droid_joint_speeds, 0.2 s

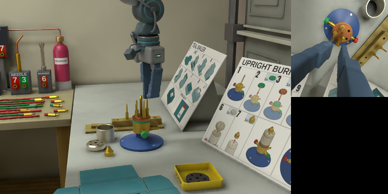R joints 12 49 82 0 49 -6, 662 -140 150, 1 0 -100, 12 99 0, 16. Torso joints 229. Base. Camera 97 -1012 427, 52 82 -26, 84 -54 -1

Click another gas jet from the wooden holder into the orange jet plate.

[-0.19, 0.02, -0.04, 0.00, 0.02, -0.25, 0.82, 0.000, 0.000, 0.000, 0.00]
